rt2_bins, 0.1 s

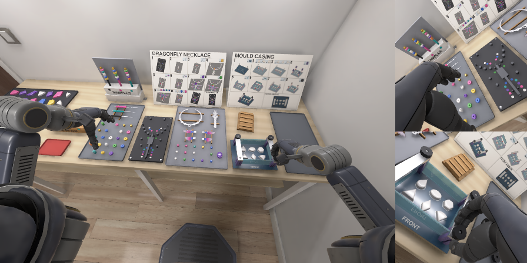R 438 -299 82, -1 0 -100, 99 13 -1, 28, tips 15 25 124, 24 68 125, 6 69 125, -10 40 66, -21 39 59. L 403 368 230, 0 0 -100, -100 0 0, 96, tips 15 12 123, 21 -106 124, 4 -106 125, -13 -107 122, -28 -104 102. Base. Camera 105 6 664, 60 5 -79, 9 -100 0

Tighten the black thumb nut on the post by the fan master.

0 128 128 128 128 128 162 180 128 128 128 128 128 128 128 128 128 128 128 128 128 128 128 128 128 128 128 128 128 0 128 128 128 128 128 128 128 128 128 128 128 128 128 128 128 128 128 128
